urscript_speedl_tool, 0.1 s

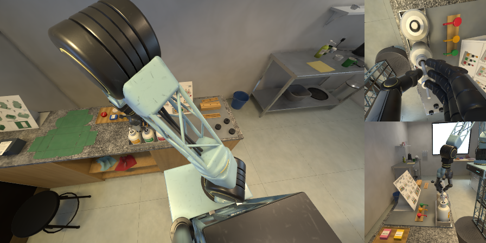R -268 717 475, 15 98 12, 8 -13 99, 10, tips 0 -18 176, 30 9 177, 0 16 179, -30 10 177. Base. Camera 940, 0 81 58, 100 0 0

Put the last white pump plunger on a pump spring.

speedl(in_tool([-0.082, 0.031, -0.061, 0.00, 0.04, 0.00]), a=5)
rq_move(220)
set_thumb([0.000, -0.038, 0.002])
set_index([0.000, 0.050, 0.000])
set_middle([0.000, 0.040, -0.003])
set_ring([0.000, 0.050, 0.000])
set_base([0.000, 0.000, 0.00])
